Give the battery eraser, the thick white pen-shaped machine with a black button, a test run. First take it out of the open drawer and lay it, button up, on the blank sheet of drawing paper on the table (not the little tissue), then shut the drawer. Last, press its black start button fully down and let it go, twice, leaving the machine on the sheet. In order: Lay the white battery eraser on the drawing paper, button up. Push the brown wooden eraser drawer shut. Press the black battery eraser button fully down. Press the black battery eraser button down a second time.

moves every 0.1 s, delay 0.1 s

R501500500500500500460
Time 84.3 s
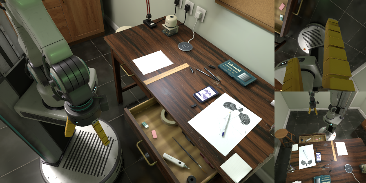C550 R464626322500600500476500403101e427533367

R504503500500499500460
R509506501500498500460
R519513502500495500500
R530521503500491500460
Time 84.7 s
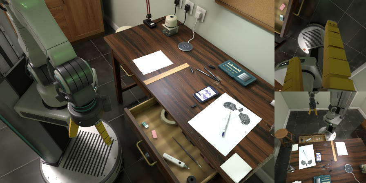C550 R467628323500600500478500403093e428534366

R538527505500489500466
R543530506500488500500
R545531506500487500500
R546532505500487499500
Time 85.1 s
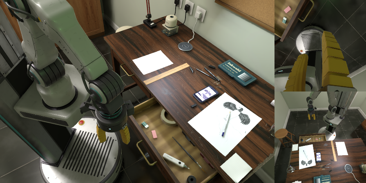C550 R484640325499600501495500400060e441538359

R545532505499487499500
R545532506500487499500
R545531506500487499500
R545531506500487499500
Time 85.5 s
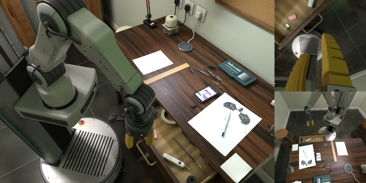C550 R503654327499600500514501401056e458549353

R545531506500487499500
R545532506500487499500
R544533505500488499500
R543534505500488499500
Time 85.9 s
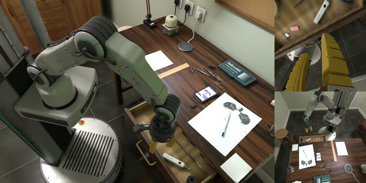C550 R523668329499600500533501406056e475563351

R538538504500489499500
R531543504500491499500
R522546502500493498500
R514546501499496498500
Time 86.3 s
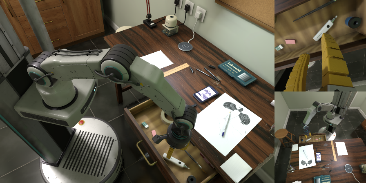C550 R538686331499600500547501412056e488584351

R507537500500498499500
R502524500
R500512499
hold
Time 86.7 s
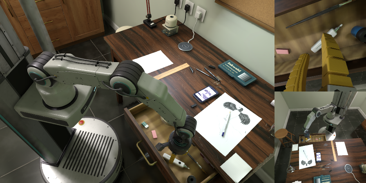C550 R541700331499600500550501413056e492598350

R500500499
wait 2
R500502500
R502507500
R503514500
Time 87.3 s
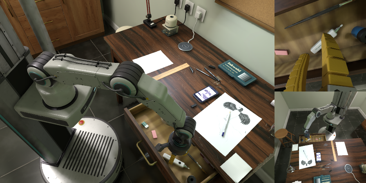C550 R541701331500600500550500413056e493599350

R504521500
R504522500
R502520500
R500515500
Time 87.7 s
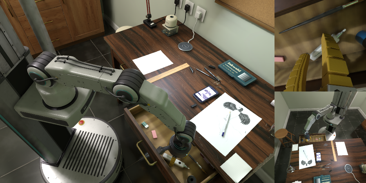C550 R543709331499600500550501413056e494607350

R500512500
R500507499
R499503500
hold
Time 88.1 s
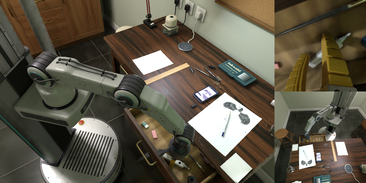C550 R543714331499600500550501413056e494613350

hold
R500499499500500500460
R500500499500500500460
R499500500500500500460
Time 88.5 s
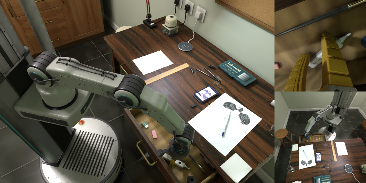C550 R543714331500600500550500413056e494612350

hold
hold
R500500500500500500460
R500500500500500500460
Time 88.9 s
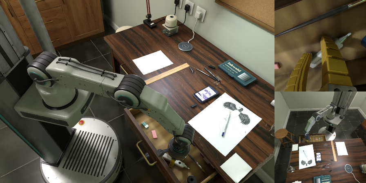C550 R543714331500600500550500413041e494612350

R500500500500500500463
hold
hold
R499501500
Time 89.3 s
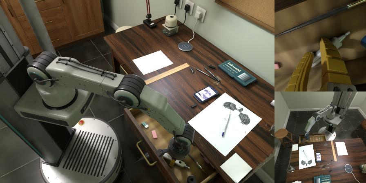C550 R543714331500600500550500413034e494612350

R499498500
R499494500
R500486499
R500478499
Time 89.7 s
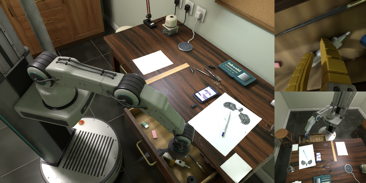C550 R543712331500600500550500413034e494611350

R500479500
R500484500
R499491500
hold
